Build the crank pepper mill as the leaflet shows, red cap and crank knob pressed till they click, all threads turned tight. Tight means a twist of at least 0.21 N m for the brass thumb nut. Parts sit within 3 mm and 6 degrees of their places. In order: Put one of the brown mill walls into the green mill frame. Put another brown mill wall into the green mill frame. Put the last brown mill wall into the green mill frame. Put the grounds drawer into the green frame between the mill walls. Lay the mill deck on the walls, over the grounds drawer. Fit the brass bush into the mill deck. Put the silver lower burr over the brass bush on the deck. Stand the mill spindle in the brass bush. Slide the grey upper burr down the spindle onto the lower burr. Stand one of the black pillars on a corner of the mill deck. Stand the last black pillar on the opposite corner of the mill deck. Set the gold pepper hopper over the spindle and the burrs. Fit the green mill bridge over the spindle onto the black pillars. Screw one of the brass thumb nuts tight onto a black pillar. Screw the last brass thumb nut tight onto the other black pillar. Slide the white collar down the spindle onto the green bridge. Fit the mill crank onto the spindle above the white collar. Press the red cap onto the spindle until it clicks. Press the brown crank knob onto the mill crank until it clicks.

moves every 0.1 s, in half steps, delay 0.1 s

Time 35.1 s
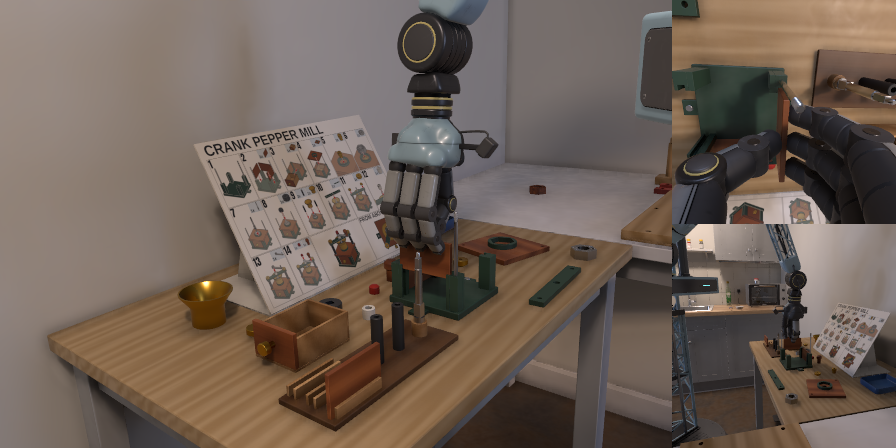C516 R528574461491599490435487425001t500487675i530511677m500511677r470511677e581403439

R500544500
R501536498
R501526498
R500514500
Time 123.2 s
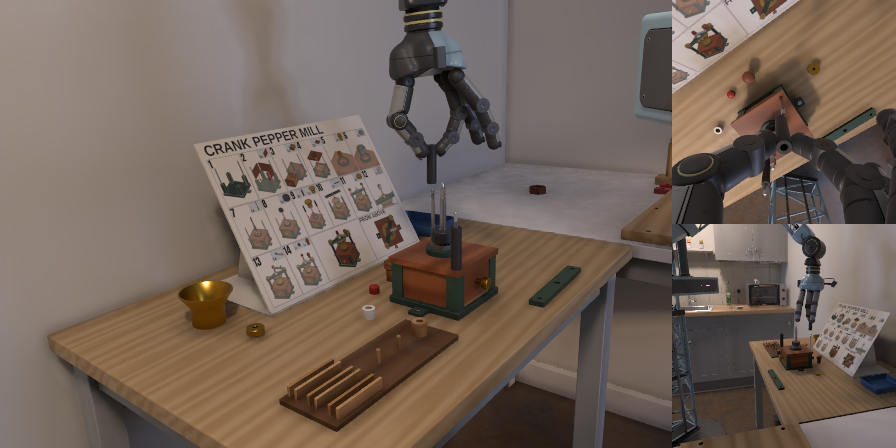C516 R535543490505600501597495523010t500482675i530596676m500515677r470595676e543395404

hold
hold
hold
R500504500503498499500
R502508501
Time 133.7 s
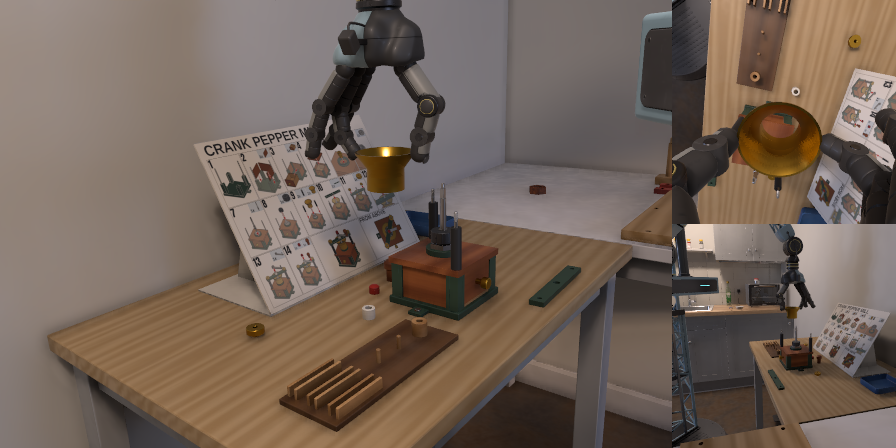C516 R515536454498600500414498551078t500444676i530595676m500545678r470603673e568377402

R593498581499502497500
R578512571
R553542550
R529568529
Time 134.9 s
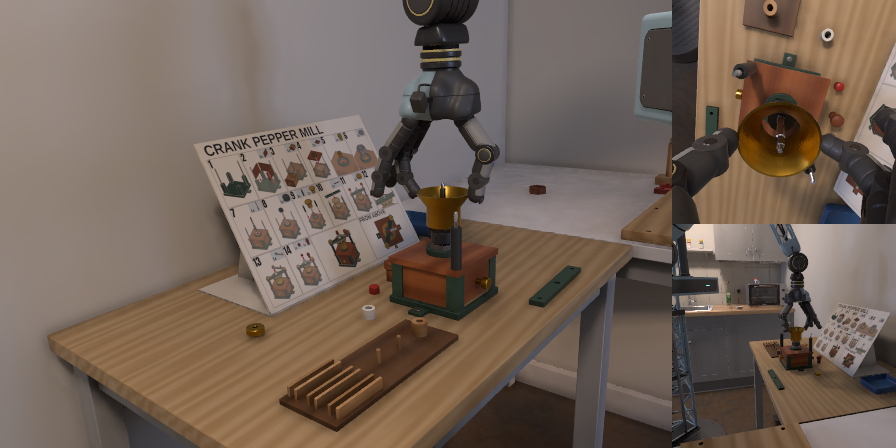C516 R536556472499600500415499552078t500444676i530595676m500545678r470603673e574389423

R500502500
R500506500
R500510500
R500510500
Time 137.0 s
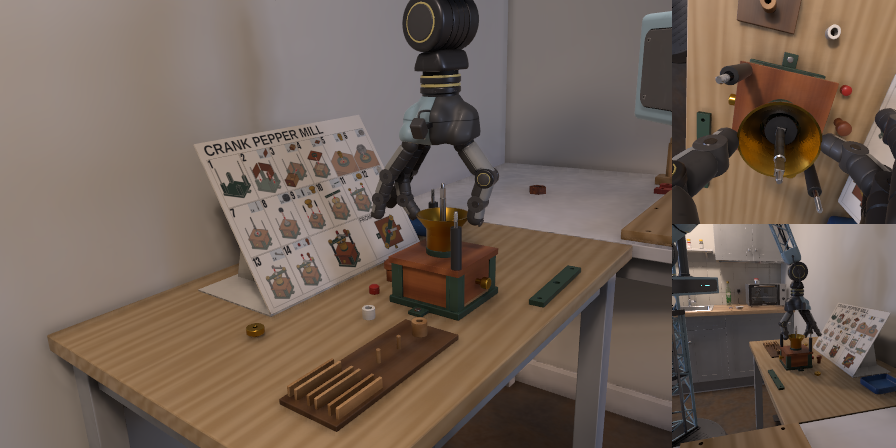C516 R536565472499600500415499552078t500444676i530595676m500545678r470603673e571395427

R501500498
hold
hold
R500500500498502499500t500509500m500486498
Rt500504500m500494499r500502499
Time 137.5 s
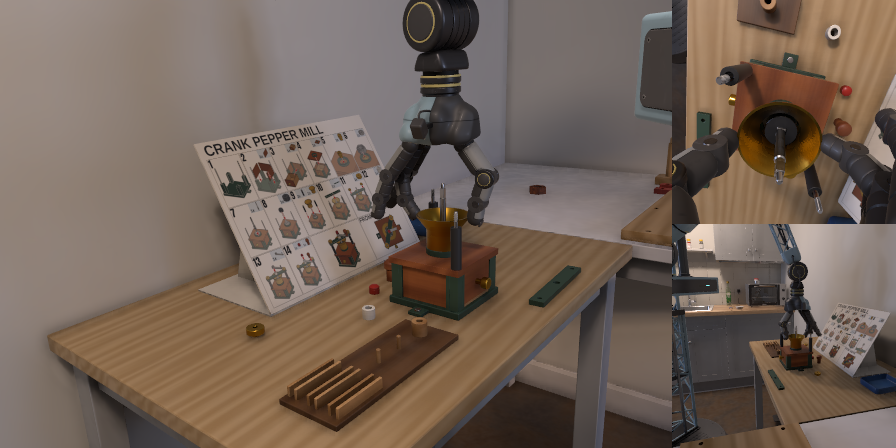C516 R536565472499600500415499552078t500444676i530595676m500545678r470603673e571395427

R500498500t500499500m500501500r500501500
R500492500
R503476499t500499500
R509460501t500499500m500501500r500499500
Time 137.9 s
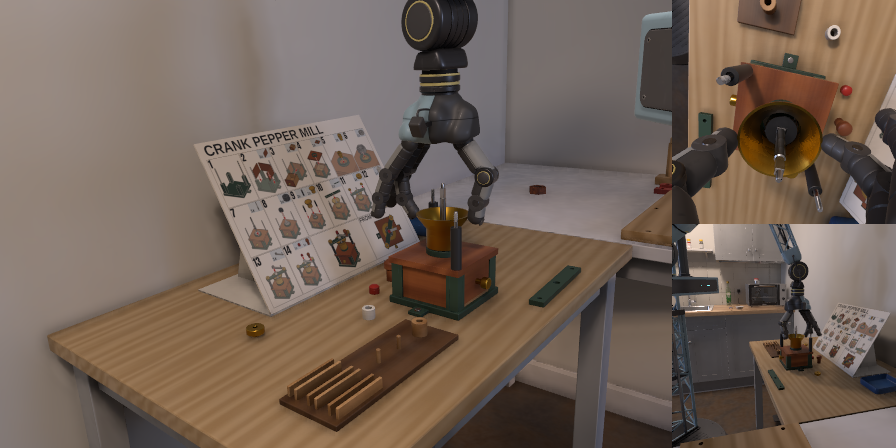C516 R536564472499600500415500553081t500443676i530595676m500547678r470603673e571394426

R532448502500502500500t500498500i500507497m500503500r500505497
R560450504500504500500t500494500i500516492m500510500r500513491
R582464507500506500500t500495500i500517491r500514490
R591482508500508500500t500497500i500516490r500508494
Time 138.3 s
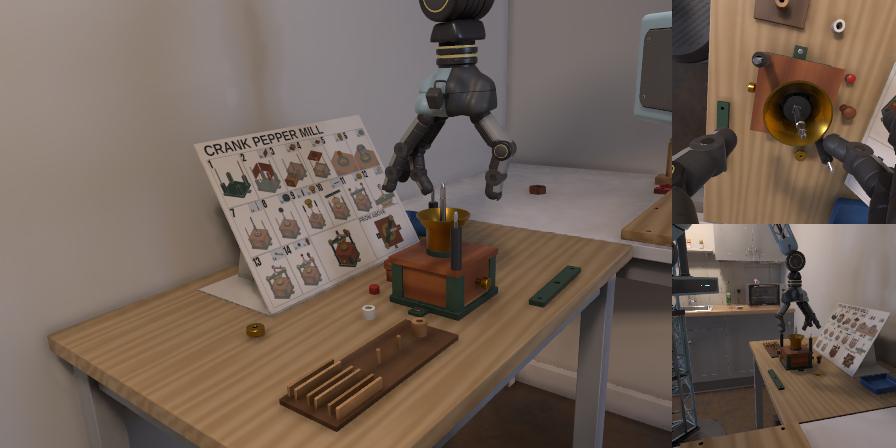C516 R544555473499600500416499555089t500440676i530605671m500552678r470611668e577387423

R581502508t500501500i500514489r500513490
R562514505500504500500t500502500i500512490
R532514502t500503500
R512506501i500505496
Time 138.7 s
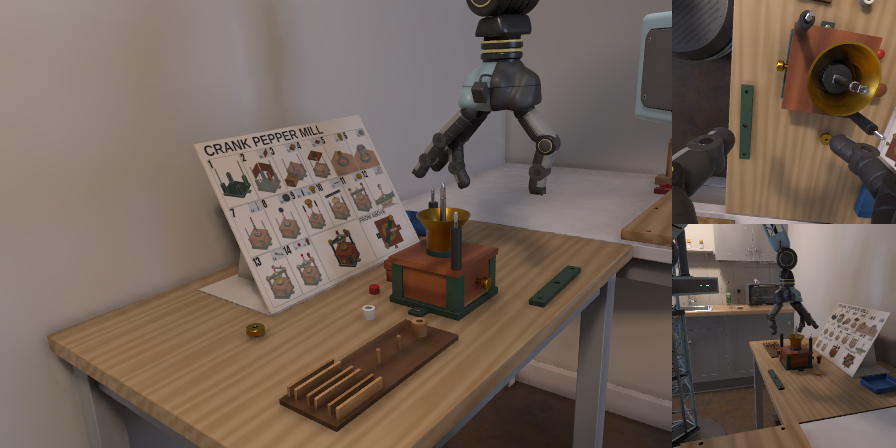C516 R559555474499600500418499558094t500439676i530621660m500556678r470621661e587384424

Rr500503497
hold
hold
Rt500495502m500505501r500504496
Rt500484503m500516502
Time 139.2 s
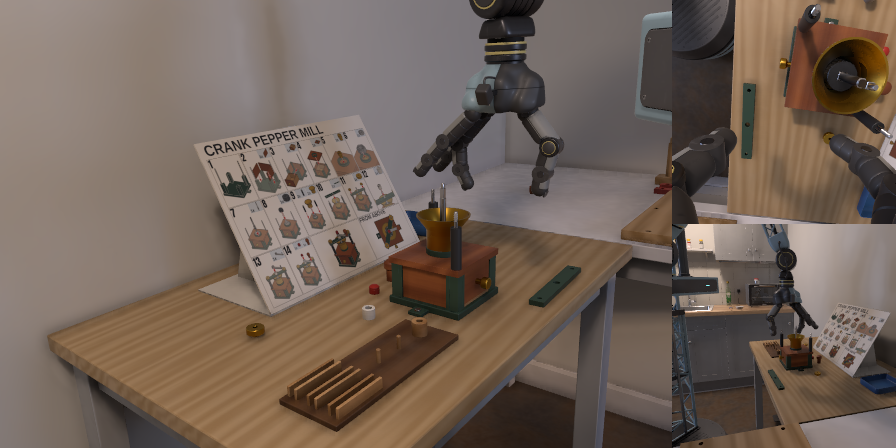C516 R560555474499600500418499558092t500441676i530625657m500556678r470621660e588385424

Rt500474502m500524501
Rt500471499m500525500
Rt500480498m500520498
hold
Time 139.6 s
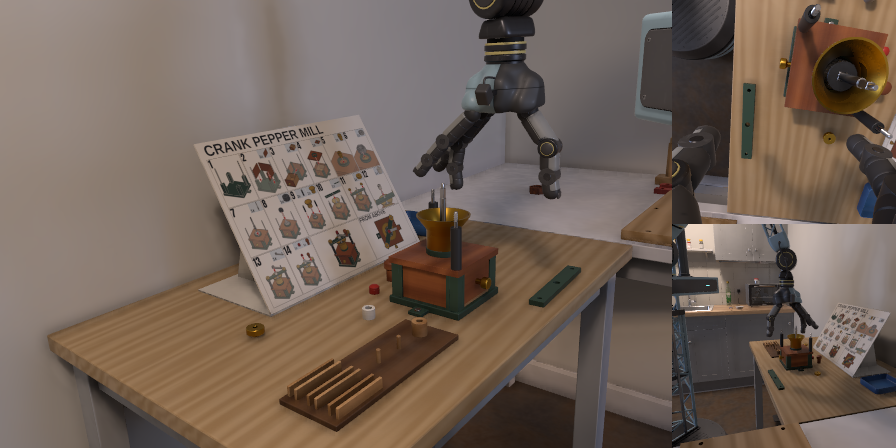C516 R560555474499600500418499558137t500419678i530625657m500579680r470622660e588385424

Rt500495499
Rt500498499
R503500499t500501499m500499500r500503497
R521500502t500505500m500495500
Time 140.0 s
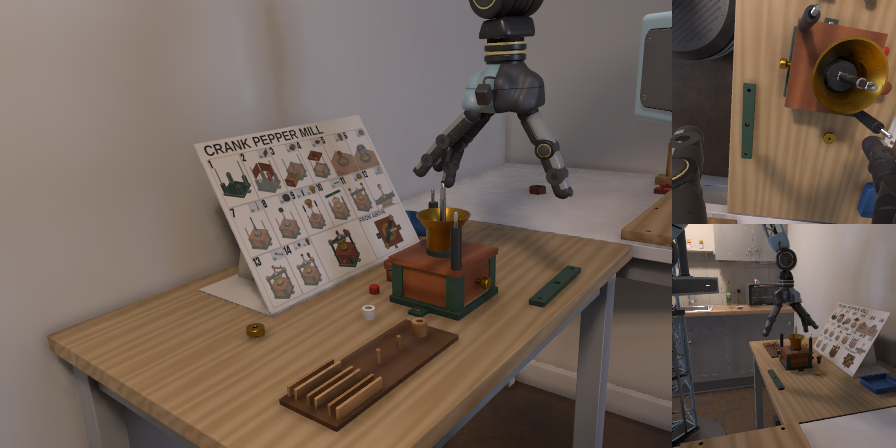C516 R560555474499600500418499558153t500407676i530625657m500590678r470622660e588385424

R541502503500502500500t500507499m500492500
R566516506t500509500m500490500
R579538507501504503500t500510499m500489499
R575566507501504503500t500509499m500489499
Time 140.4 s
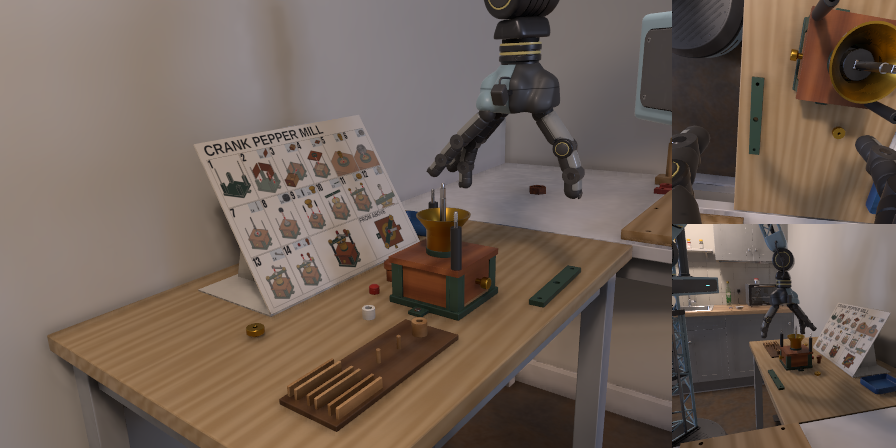C516 R570558475499600500419499559140t500417676i530625657m500580679r470621660e595386428

R562584505502504501500t500508500m500490500
R544598503502504501500t500506500m500490500
R529602503503504502500t500506500m500489500
R521598502503504502500t500507500m500488500
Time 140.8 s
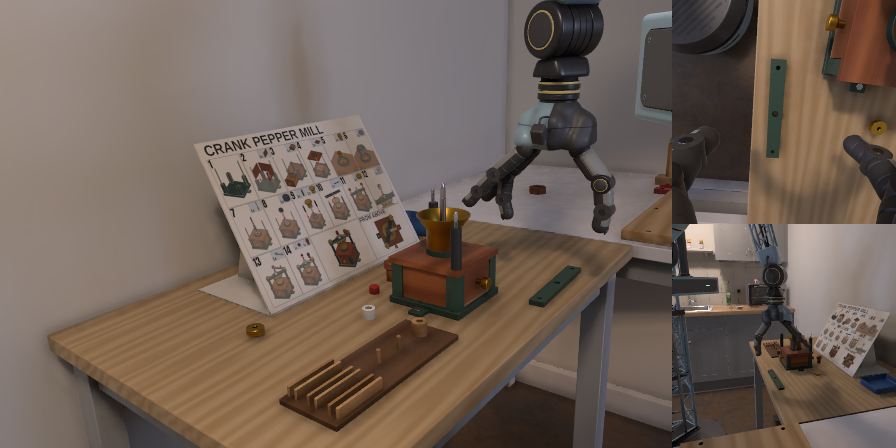C516 R581573476498600501421498561121t500425676i530625657m500569678r470621660e598395438

R511588498502504501500t500508500m500488500
R504570498t500508499m500488500
R502552501502502501500t500509500m500488500
R502528501t500509500m500488496
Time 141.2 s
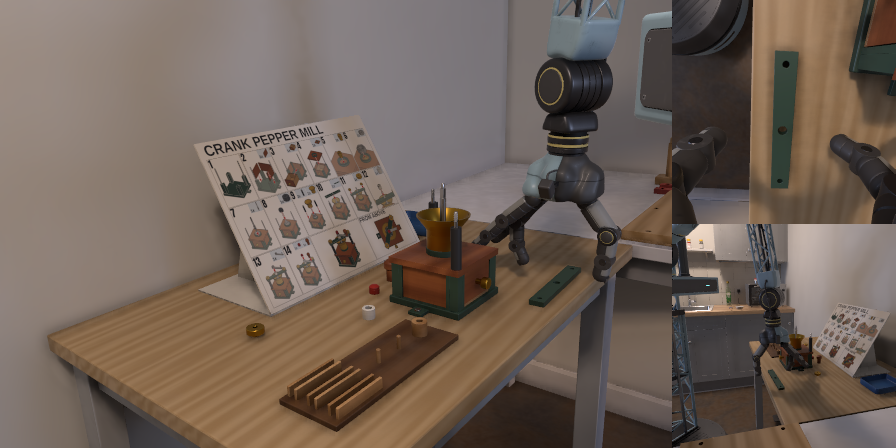C516 R584592476497600502422496563100t500432676i530625657m500555678r470621660e597410448

R501510498t500509500m500488490
Rt500509500m500489486
Rt500510500m500490486
Rt500510500m500491491
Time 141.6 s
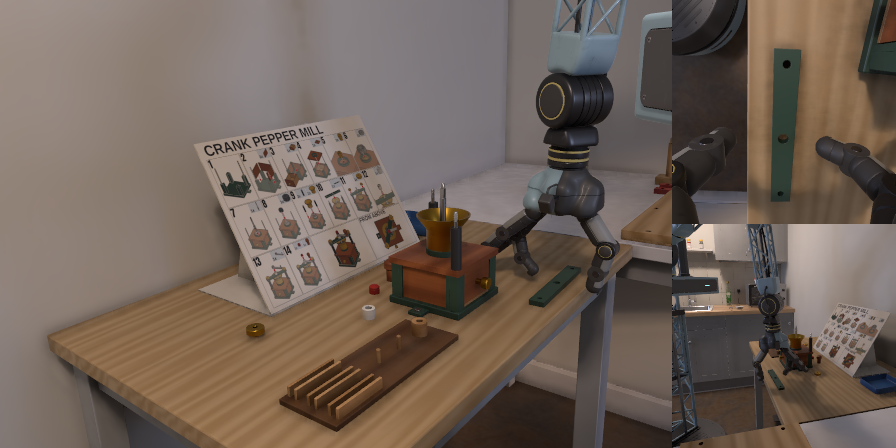C516 R584596476496600502423496563074t500442676i530625657m500539669r470621660e597414450

Rt500510495m500497495
Rt500511490m500497498
Rt500511486
Rt500510485m500498500
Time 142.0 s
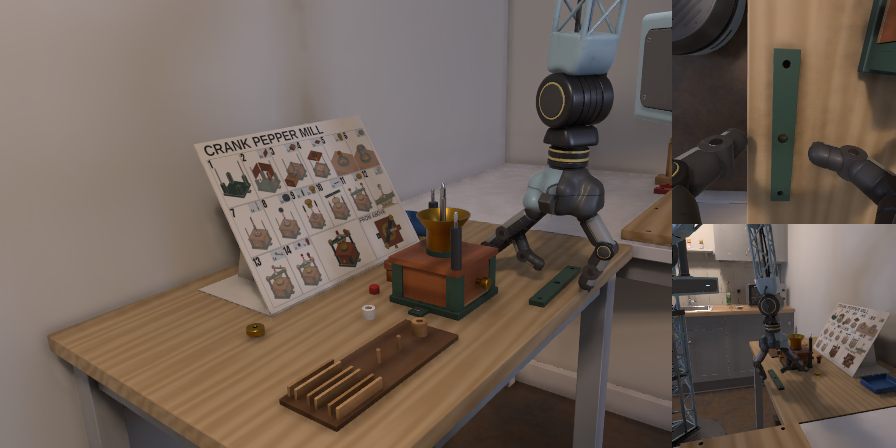C516 R584596476496600502423496563055t500454673i530625657m500532660r470621660e597414450

Rt500510490
Rt500502501i500499501m500497499r500503497
Ri500494505m500493498r500500499
Rt500497501i500501500m500500501r500504496
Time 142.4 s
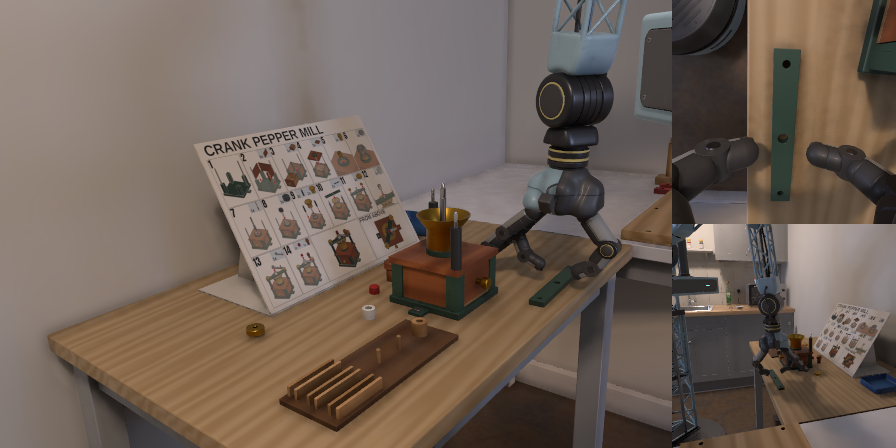C516 R584596476496600502423496563041t500466659i530624657m500530660r470621661e597414450

Rt500502496m500502501
Rm500502501
R500508500t500503497m500497500
R500516500t500503499m500495500
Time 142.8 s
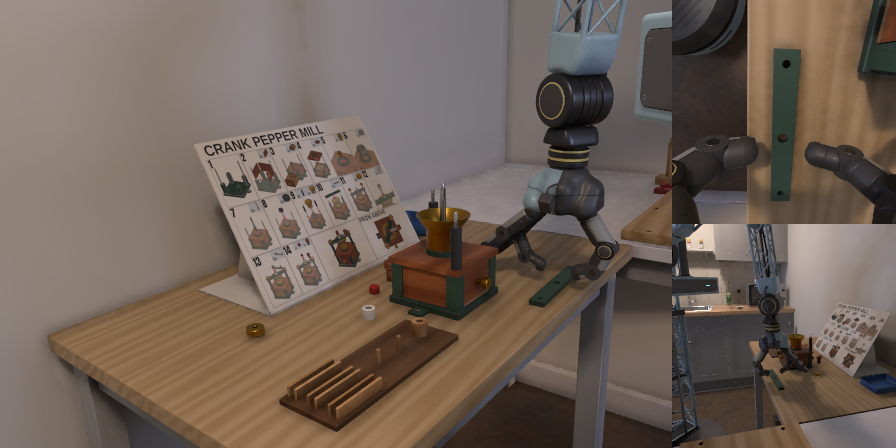C516 R584596476496600502423495563040t500466658i530624657m500529660r470620661e597414450

R500520500t500506500m500495500
R500518500m500495500
R501514498t500505500m500495500
R500508500t500504500m500495500
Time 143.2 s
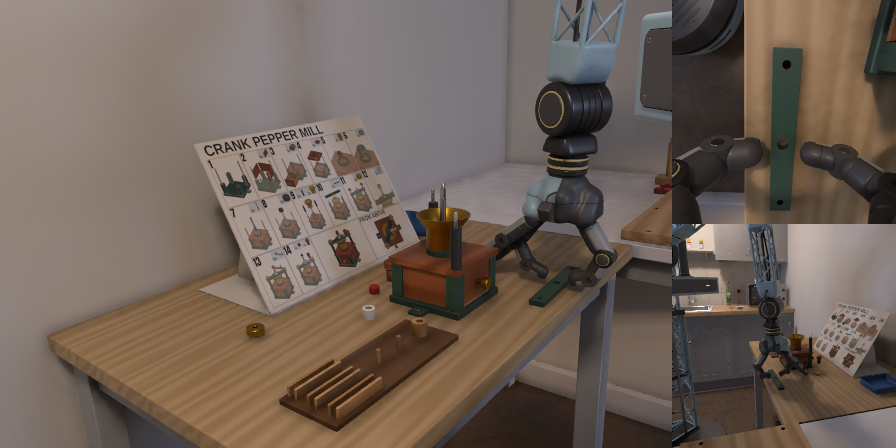C516 R584599476496600502423496563031t500470658i530625657m500524660r470620661e597417452

R500504500t500504500m500495500
Rt500504500m500495500
Rt500504499m500495500
Rt500504499m500495500
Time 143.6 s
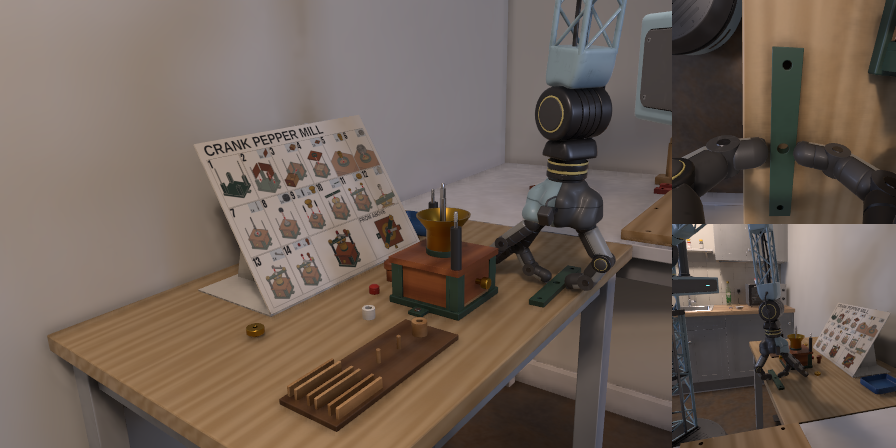C516 R584601476496600502423496563021t500474658i530625657m500518660r470620661e596418452

Rt500505500m500495500
Rt500500499m500499500
Rt500505497i500496503m500490494r500503498
Rt500511493i500493506m500481488r500499501
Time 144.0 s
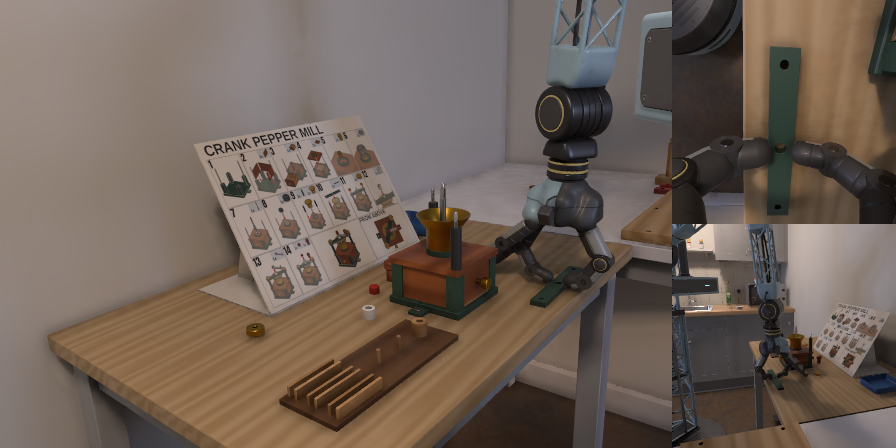C516 R584600476496600502423495563016t500476658i530625657m500516661r470620661e596418452

Rt500515491i500493506m500476484r500495504
Rt500515492i500492506r500491507
Rt500517491i500492506m500475484r500491507
Ri500492506r500492506
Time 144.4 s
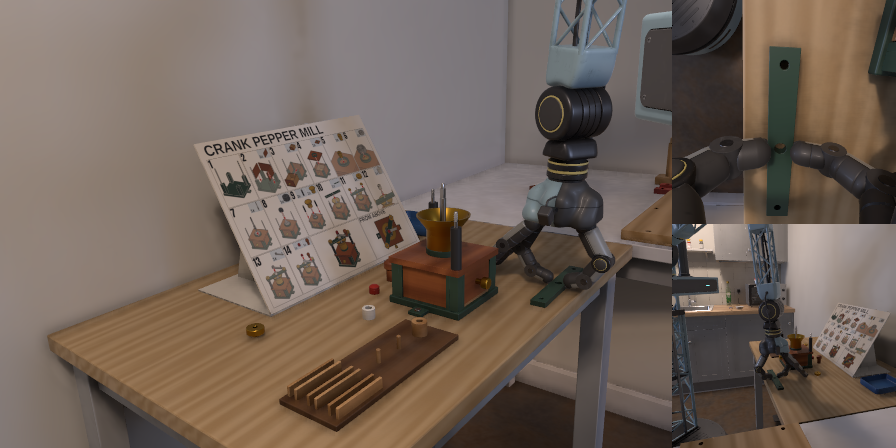C516 R584600476496600502423496563016t500476658i530617663m500516660r470616664e596418452

Ri500492505r500494504
R500498500i500492505r500497502
Ri500492505
R500496500i500492505r500498501
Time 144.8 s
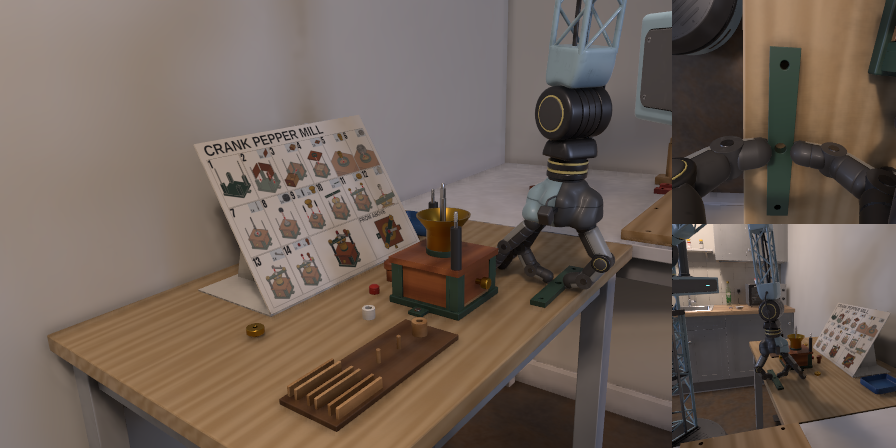C516 R584600476496600502423496563016t500477658i530607669m500516661r470608670e596418452

R501490498i500492504
R500478500
R500464500501498498500i500495502r500497502
R500454500501496498500i500496502r500496502
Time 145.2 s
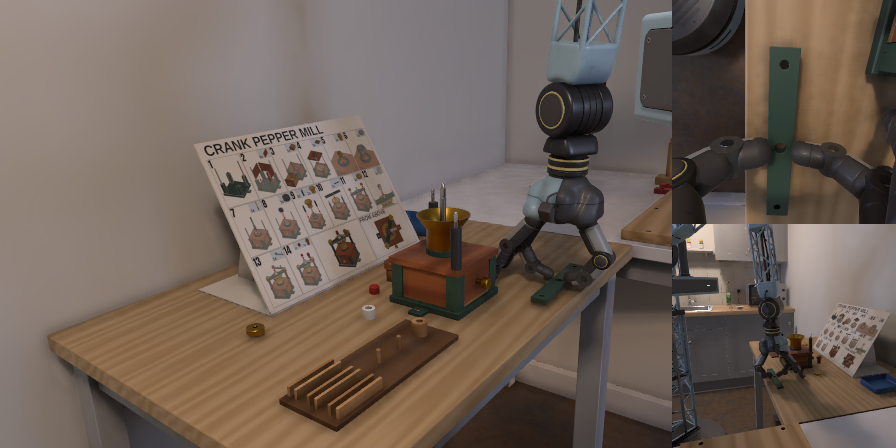C516 R584597476496600503423495563016t500477659i530598675m500516661r470606671e596414450

R498442499500492500500
R497428501499486502500
R493412500500482500500r500497501
R484398499500478500500
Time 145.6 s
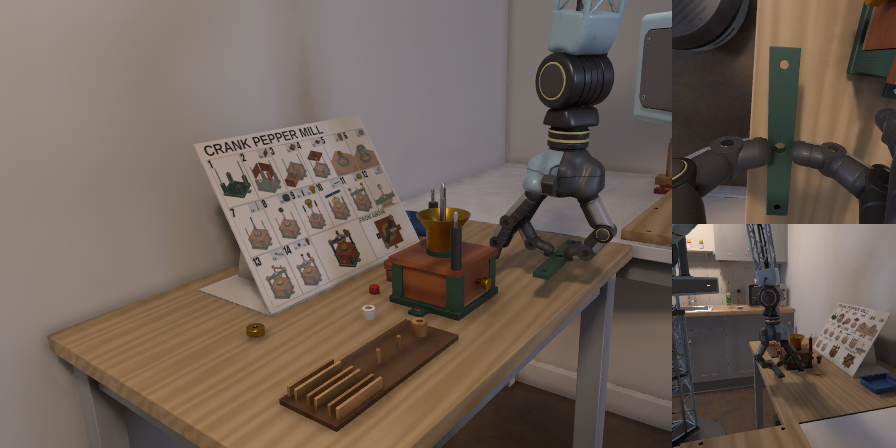C516 R584586476496600503419495559016t500477659i530595676m500516661r470602673e599405445

R472388496500472500500r500496502
R462384496498468499500r500496502
R444388494498464499500
R423398492498464499500
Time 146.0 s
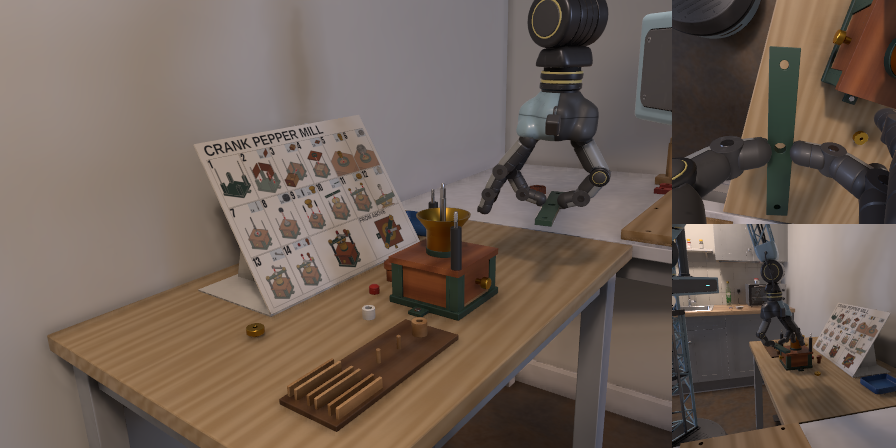C516 R578564475496600502409495542016t500477659i530594677m500515661r470598675e603388432

R407416491498464499500
R392434488497464501500
R385456488499466502500e460492481
R388474488500470500500e451502491
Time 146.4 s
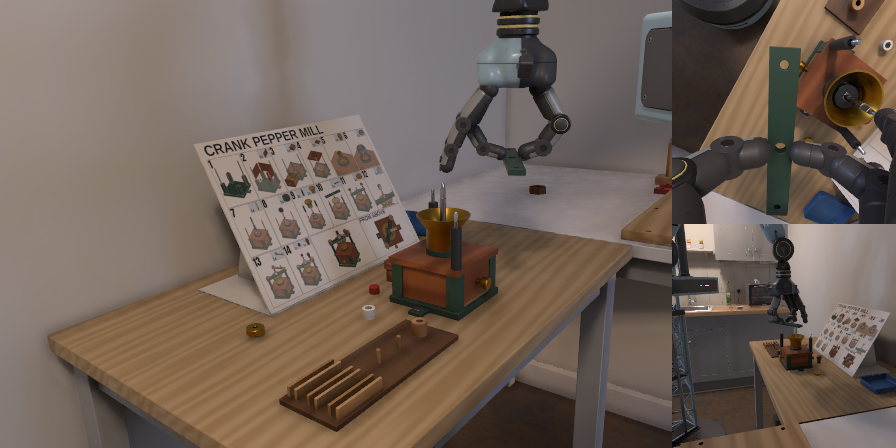C516 R556544473496600500401496513016t500477659i530594677m500516661r470596676e598379421

R401498489500476500500e453516505
R425524493499482502500
R455538496499488502500
R478540497500492500500
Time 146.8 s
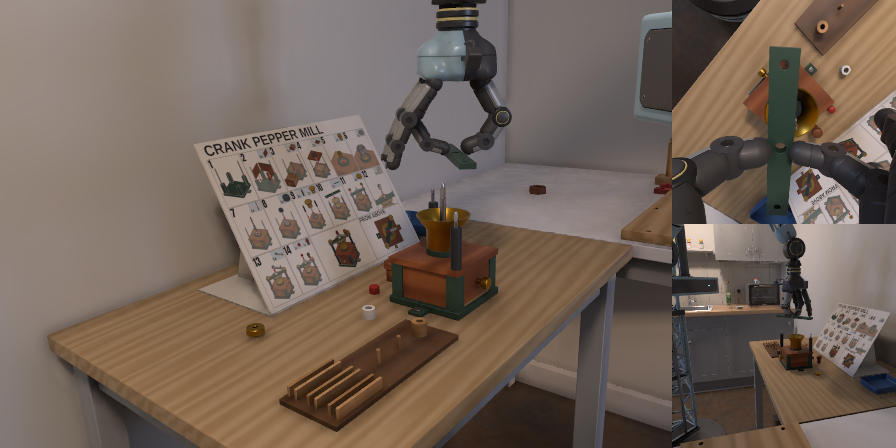C516 R539544471496600500400496498016t500477659i530594677m500515661r470596676e591382422

R492530497502494501500
hold
hold
R503498499
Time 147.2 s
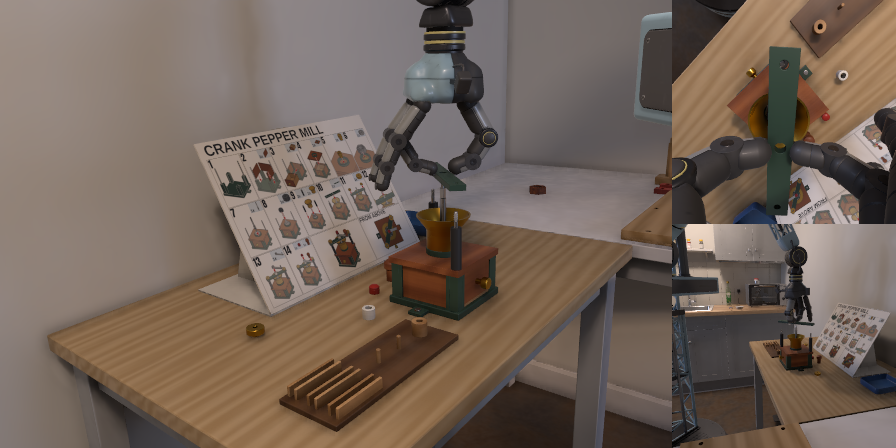C516 R536551471496600500400496493016t500477659i530594677m500515661r470596676e587386426

hold
hold
R500500500
R500504500499500497500
R499508502499500494500
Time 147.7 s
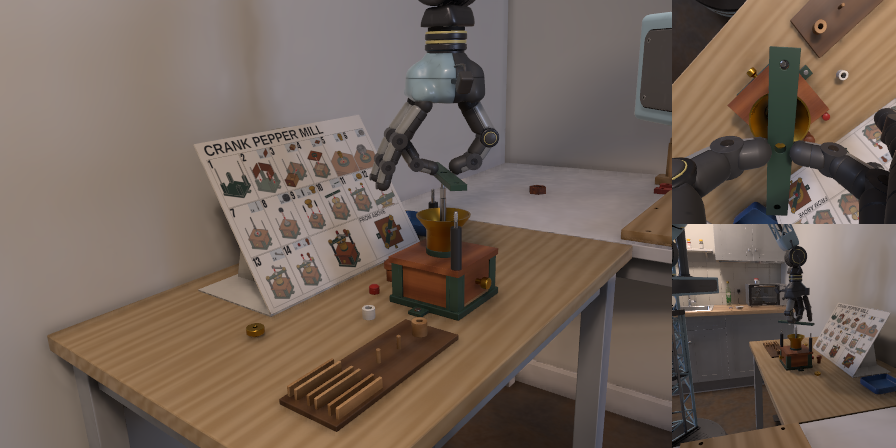C516 R536551471496600500400496493016t500477659i530594677m500515661r470596676e587386426

R499510502
R500512500
R500510500
R500510500
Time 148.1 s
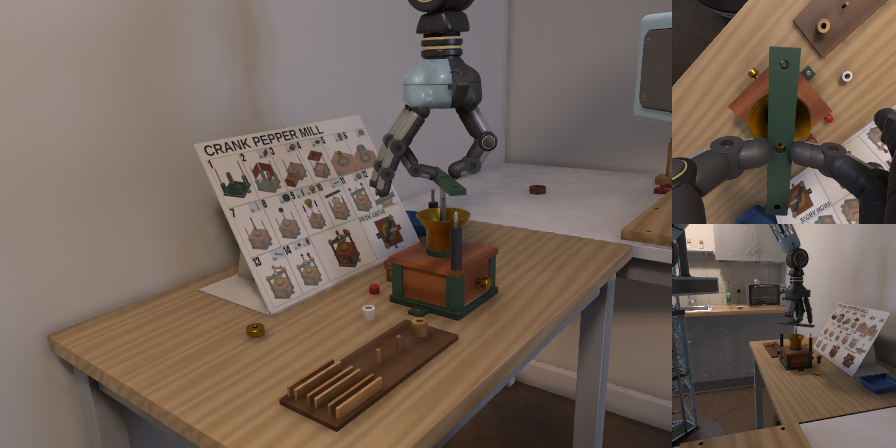C516 R536553471498600499400498493016t500477659i530594677m500515661r470596676e585388427

R500510500
R501512498
R501510498
R501498498
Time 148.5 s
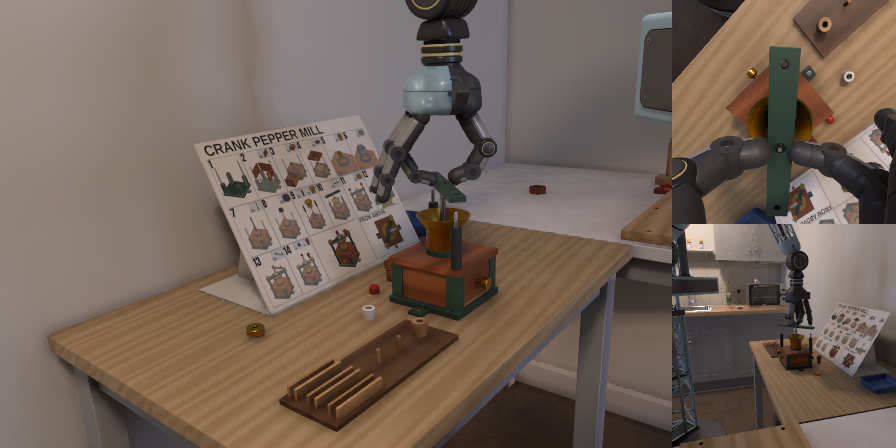C516 R536555471498600499400498493016t500477659i530594677m500516660r470596676e584389428

R500498500
hold
hold
hold
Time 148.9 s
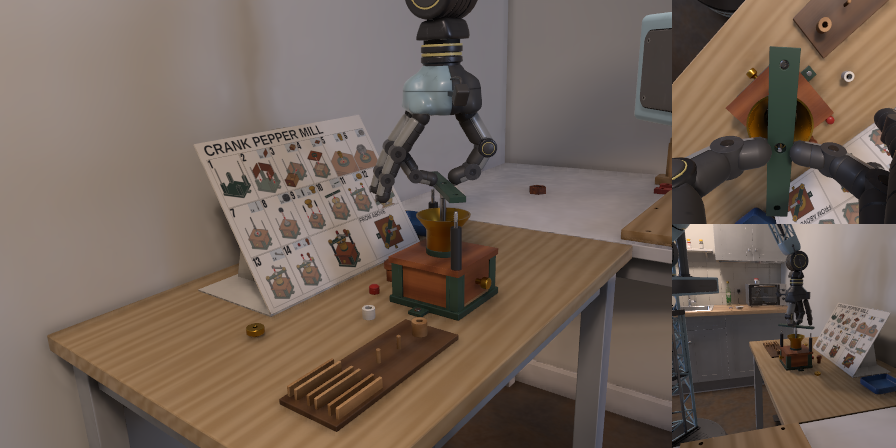C516 R536555471498600499400498493016t500477659i530594677m500515661r470596676e584389428

hold
R503494499
R503490499
hold
hold
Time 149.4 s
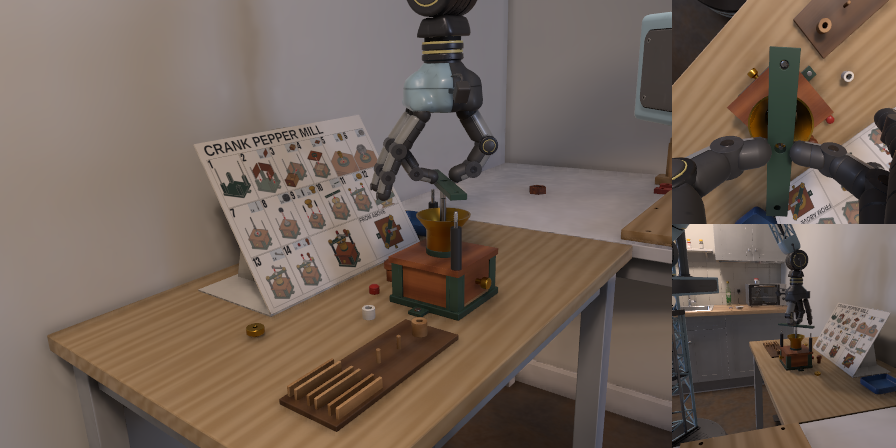C516 R536554471498600499400498493016t500477659i530594677m500515661r470596676e585388427

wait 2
R500498500
R500500500
R499506502497500501500
R499510502
